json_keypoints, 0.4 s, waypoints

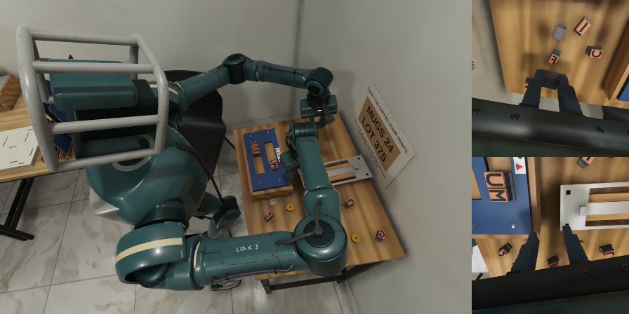R 433 1 113, 1 0 -100, 99 14 1, 37. L 559 159 129, 12 2 -99, -96 24 -11, 23. Base. Camera 246 -364 856, 0 55 -84, 97 -22 -14
{"right": {"points": [432.2, 1.6, 232.8, 405.1, -2.5, 112.6, 461.5, 5.3, 113.1]}, "left": {"points": [545.1, 155.9, 248.6, 538.3, 164.1, 127.1, 579.9, 153.7, 131.7]}, "base": [0.0, 0.0, 0.000]}

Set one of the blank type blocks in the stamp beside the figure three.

{"right": {"points": [517.5, -107.7, 220.1, 494.8, -122.6, 99.8, 545.4, -96.4, 100.5]}, "left": {"points": [403.4, 125.9, 249.3, 391.3, 132.6, 128.9, 424.9, 127.9, 130.0]}}
